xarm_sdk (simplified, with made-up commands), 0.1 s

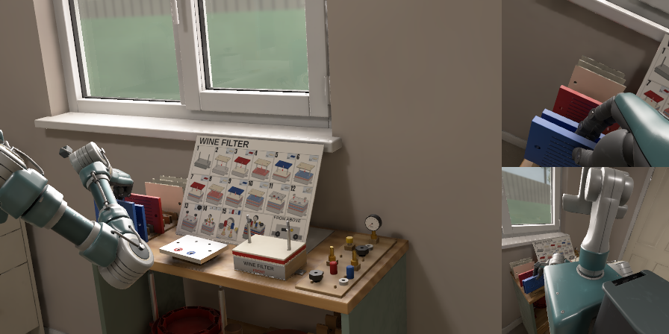R 423 142 131, 2 33 -95, 93 35 14, 5, tips 15 37 125, 24 57 126, 6 57 126, -10 41 58, -21 41 52. Base. Camera -225 -1524 701, 54 80 -27, 82 -57 -7
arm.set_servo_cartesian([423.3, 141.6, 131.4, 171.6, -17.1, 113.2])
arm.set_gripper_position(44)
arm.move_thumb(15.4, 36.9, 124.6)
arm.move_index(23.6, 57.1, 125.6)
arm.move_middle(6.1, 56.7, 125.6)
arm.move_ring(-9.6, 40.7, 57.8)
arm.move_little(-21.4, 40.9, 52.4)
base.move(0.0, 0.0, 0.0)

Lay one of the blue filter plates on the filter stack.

arm.set_servo_cartesian([423.4, 135.1, 152.9, 170.8, -13.1, 115.9])
arm.set_gripper_position(0)
arm.move_thumb(17.4, 55.3, 118.0)
arm.move_index(22.0, 48.6, 122.6)
arm.move_middle(5.5, 47.5, 121.3)
arm.move_ring(-10.6, 41.6, 56.0)
arm.move_little(-21.3, 41.8, 50.6)
